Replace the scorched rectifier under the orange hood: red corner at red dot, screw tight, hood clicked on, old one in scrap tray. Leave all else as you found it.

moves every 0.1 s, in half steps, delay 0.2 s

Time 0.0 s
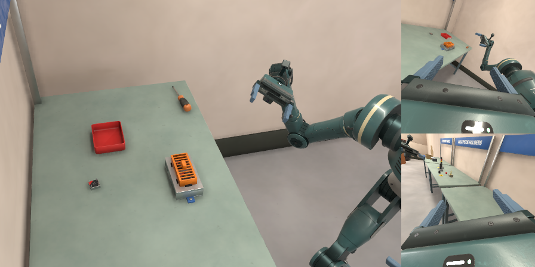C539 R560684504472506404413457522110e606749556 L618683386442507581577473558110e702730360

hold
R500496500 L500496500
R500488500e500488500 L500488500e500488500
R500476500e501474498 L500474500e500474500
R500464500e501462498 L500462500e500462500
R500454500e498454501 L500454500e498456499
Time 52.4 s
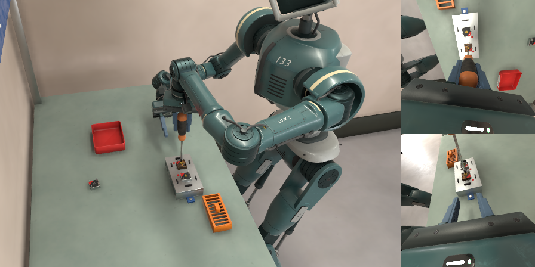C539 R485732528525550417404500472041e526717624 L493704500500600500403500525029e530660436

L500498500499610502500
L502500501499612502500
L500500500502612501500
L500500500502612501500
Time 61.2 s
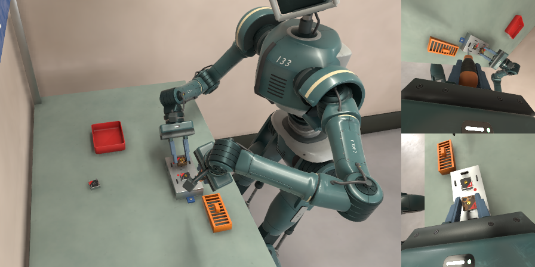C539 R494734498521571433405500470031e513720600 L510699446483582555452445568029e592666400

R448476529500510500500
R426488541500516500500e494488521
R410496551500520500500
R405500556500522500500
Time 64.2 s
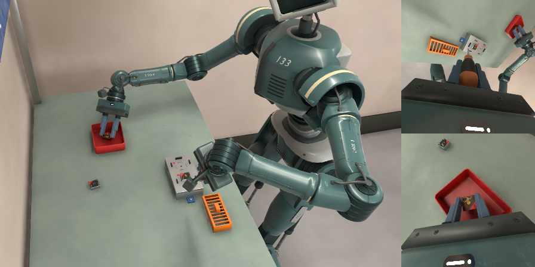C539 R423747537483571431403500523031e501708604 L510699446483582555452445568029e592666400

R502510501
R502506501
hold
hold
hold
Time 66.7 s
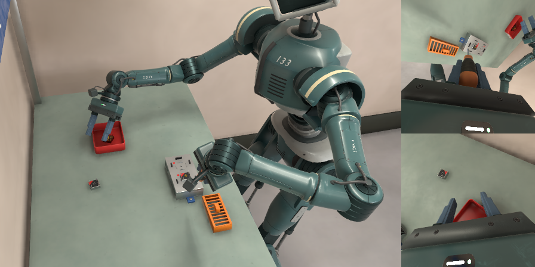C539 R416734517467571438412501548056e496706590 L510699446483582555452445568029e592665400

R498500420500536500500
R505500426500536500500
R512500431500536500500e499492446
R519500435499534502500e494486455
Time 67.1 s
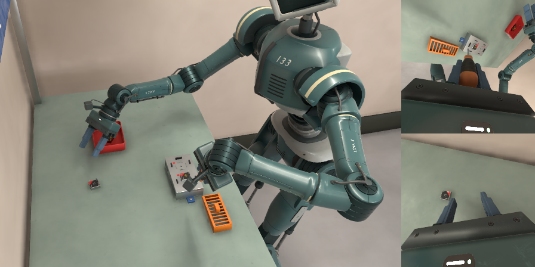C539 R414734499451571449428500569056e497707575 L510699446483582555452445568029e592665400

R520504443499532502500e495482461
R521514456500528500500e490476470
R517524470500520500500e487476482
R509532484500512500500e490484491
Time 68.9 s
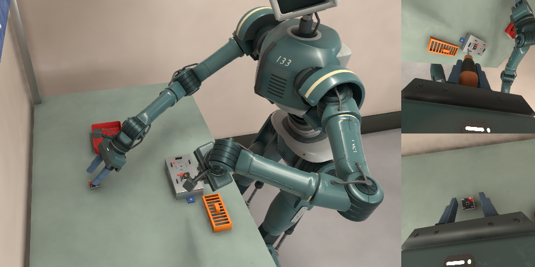C539 R421744481438571467453500588050e494699564 L510699446483582555452445568029e592666400

R501518498e499494496
R500514500e501496498
Re496494501
R500502500
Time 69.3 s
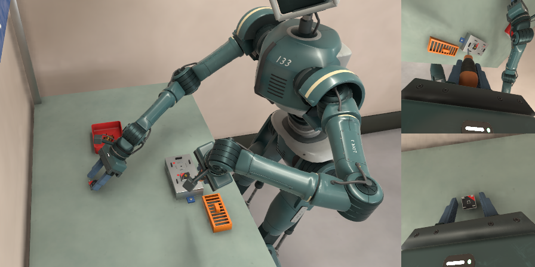C539 R421748481438571467453500588050e494698563 L510699446483582555452445568029e592666400

hold
hold
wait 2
R500500500500500500494
hold
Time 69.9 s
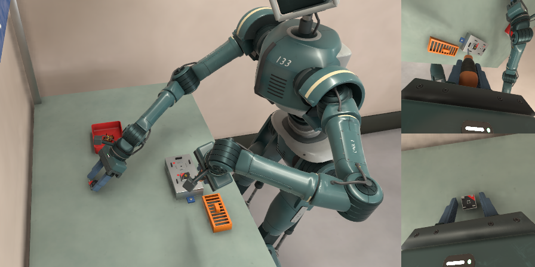C539 R421749481438571467453500588050e493697563 L510699446483582555452445568029e592666400

R500500500500500500494
hold
R500500500500500500494
hold
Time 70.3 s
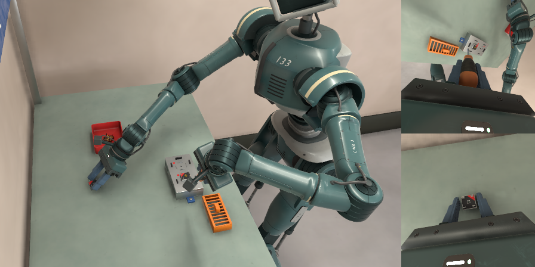C539 R421749481438571467453500588035e493697563 L510699446483582555452445568029e592666400

R500500500500500500494
hold
hold
hold
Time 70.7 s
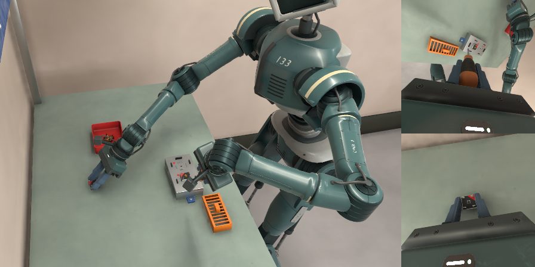C539 R421749481438571467453500588031e493697563 L510699446483582555452445568029e592666400

R500494500500500500494
R500486500
R500470500e484478512
R500450500e472460517
R498438501e472456519
R498438499e481466515
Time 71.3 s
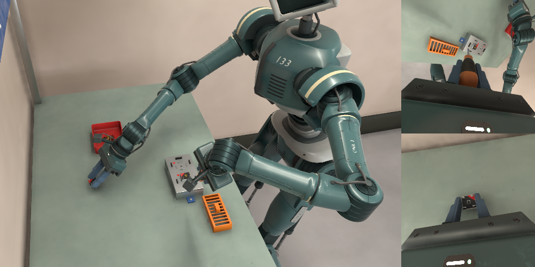C539 R421743481437571467453500588031e490693565 L510699446483582555452445568029e592666400

R500448500e487476511
R501462498
R500478500
hold
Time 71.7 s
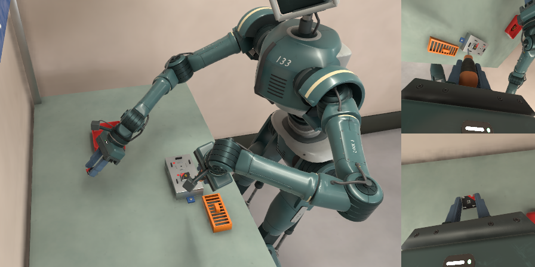C539 R421732481438571467453500588031e486687567 L510699446483582555452445568029e592666400

hold
hold
R501500498
R512494489
R532482474e498488491
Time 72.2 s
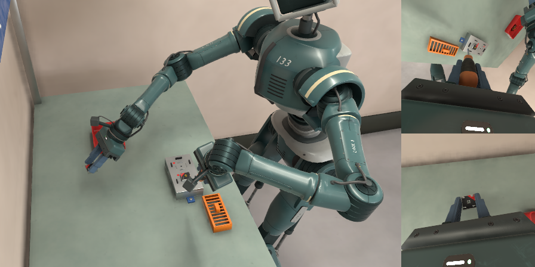C539 R421730481438571467453500588031e486687568 L510699446483582555452445568029e592666400

R557472460e493474488
R580468452e492466483
R599470452498500499500e492462479
R616476459e492456477
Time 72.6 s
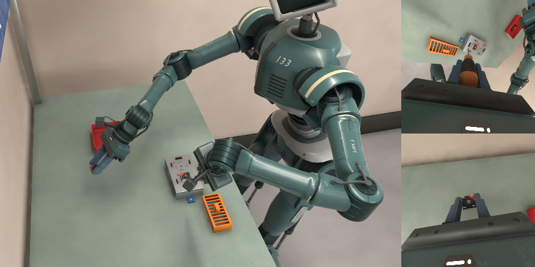C539 R433726473438571467453500588031e485682565 L510699446483582555452445568029e592666400

R626486476500504500500e494454477
R630498496500506500500e495454480
R628508518501506498500e495448482
R619518541501508498500e496450484
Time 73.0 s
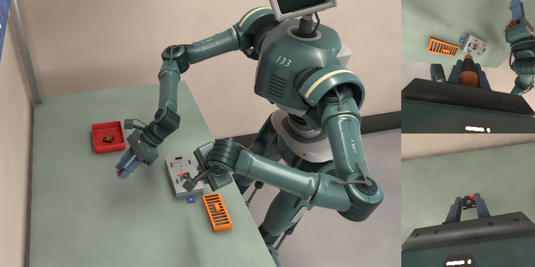C539 R456722468437570467454500589031e484673560 L510699446483582555452445568029e592666400

R606522560501512498500e497454489
R588524571500512500500e498458491
R568522580500512500500e499462496
R552518580501512498500e498464501
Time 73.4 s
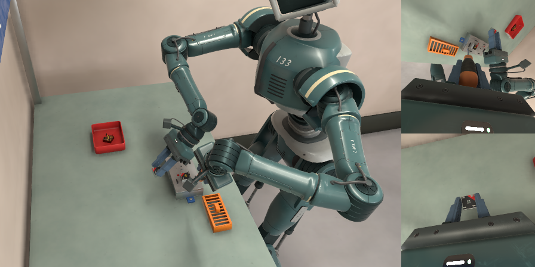C539 R482727481435570472461500592031e483663558 L510699446483582555452445568029e592666400

R539514574501512498500e500472500
R526508560502510501500e499476502
R515504542502508501500e500484500
R508504523e500492500
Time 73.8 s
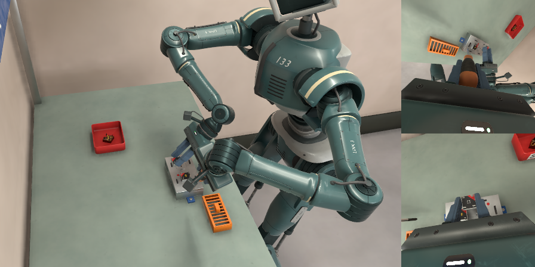C539 R490730495433571477468500595031e483656558 L510699446483582555452445568029e592665400

hold
hold
hold
R500500500
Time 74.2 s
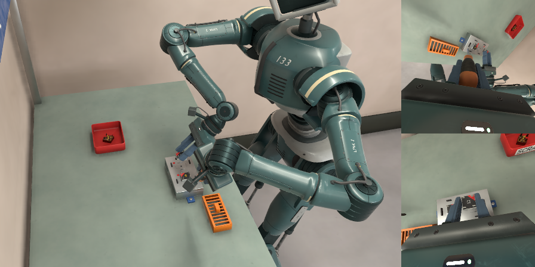C539 R492730500432571479470500595031e483655558 L510699446483582555452445568029e592665400

R500502500
R500508500
R500514500
R500522500
R500526500
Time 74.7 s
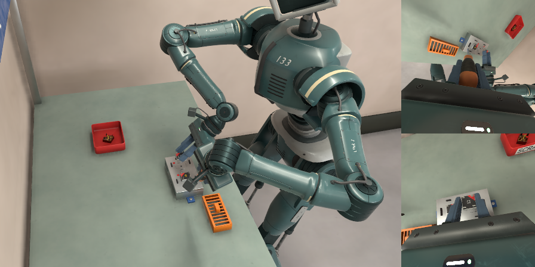C539 R491732500432571479470499596031e483656558 L510699446483582555452445568029e592665400

R500524500
R500516500
R502510501
hold
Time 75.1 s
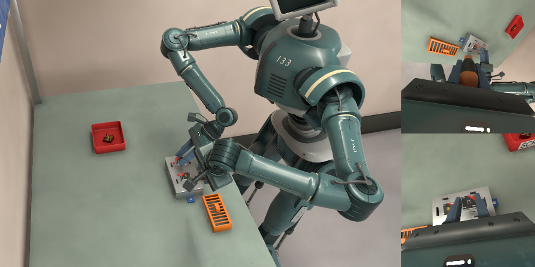C539 R491737500432571479470500595031e483660557 L510699446483582555452445568029e592665400

R500502500
hold
hold
hold
hold
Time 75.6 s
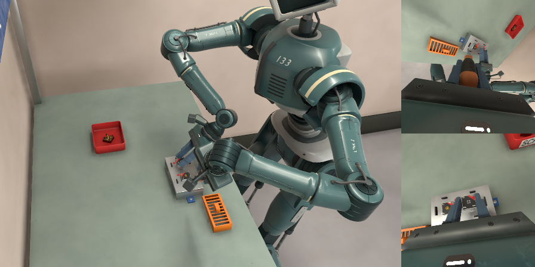C539 R492737500432571479470500595031e483660557 L510699446483582555452445568029e592665400

R501500502
R503502505
R501508504
R499510502
R500512500
R502512501
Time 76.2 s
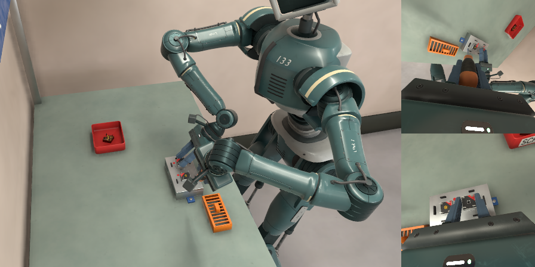C539 R492739500432571479470500595031e483661558 L510699446483582555452445568029e592665400

R502510501
R500506500
hold
hold
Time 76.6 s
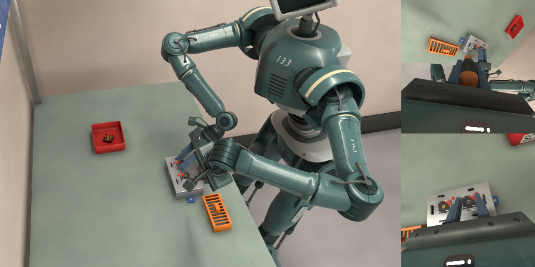C539 R492741500432571479470500595031e483663557 L510699446483582555452445568029e592665400

hold
hold
hold
R500500500498500499510
R500500500498500499507
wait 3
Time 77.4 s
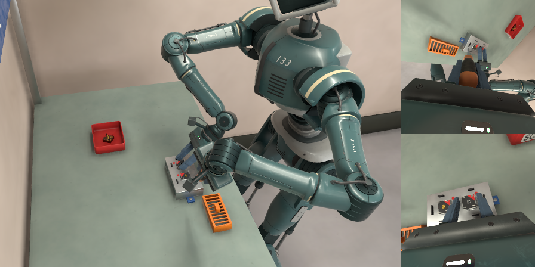C539 R492741501433571479470500595041e483663558 L510699446483582555452445568029e592665400

hold
R500496500
R500490500
R500480500
R499468498502498499500
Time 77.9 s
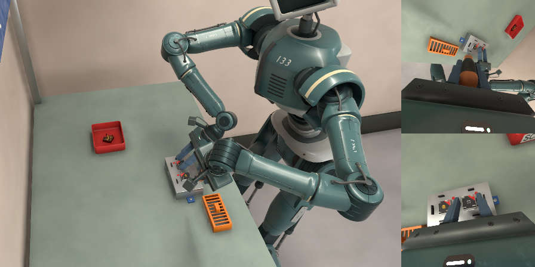C539 R492739500433571479470500595038e483662558 L510699446483582555452445568029e592665400

R495466494508496494500e496464505
R493474490513490489500e498460508
R488486484520484481500
R481496480522478473500
